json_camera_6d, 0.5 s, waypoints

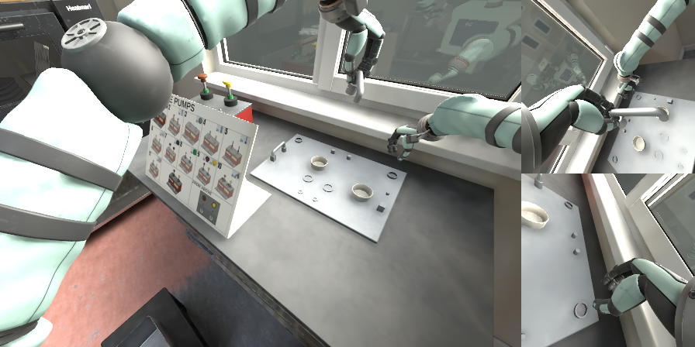R 407 -61 603, 9 72 69, -5 -69 72, 27, tips 13 19 104, 20 59 105, 5 59 105. L 180 -186 386, 6 69 72, -91 32 -24, 1, tips 13 -32 104, 21 -49 106, 5 -41 104. Base. Head 13 31. Camera 484, -5 -73 -68
{"right": {"position": [0.407, -0.061, 0.603], "rotation": [-0.995, 0.097, 0.027, -0.048, -0.692, 0.720], "gripper": 0.027, "thumb": [0.013, 0.019, 0.104], "index": [0.020, 0.059, 0.105], "middle": [0.005, 0.059, 0.105]}, "left": {"position": [0.180, -0.186, 0.386], "rotation": [0.400, 0.643, -0.653, -0.915, 0.323, -0.242], "gripper": 0.001, "thumb": [0.013, -0.032, 0.104], "index": [0.021, -0.049, 0.106], "middle": [0.005, -0.041, 0.104]}, "base": [0.000, 0.000, 0.000], "head": [0.228, 0.549]}

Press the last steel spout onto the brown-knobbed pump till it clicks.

{"right": {"position": [0.406, -0.061, 0.603], "rotation": [-0.995, 0.097, 0.027, -0.048, -0.694, 0.718], "gripper": 0.027, "thumb": [0.013, 0.019, 0.104], "index": [0.020, 0.059, 0.105], "middle": [0.005, 0.058, 0.105]}, "left": {"position": [0.179, -0.186, 0.386], "rotation": [0.400, 0.643, -0.653, -0.915, 0.323, -0.242], "gripper": 0.000, "thumb": [0.014, -0.034, 0.103], "index": [0.019, -0.045, 0.105], "middle": [0.005, -0.044, 0.105]}, "base": [0.021, -0.002, 0.277], "head": [0.228, 0.549]}
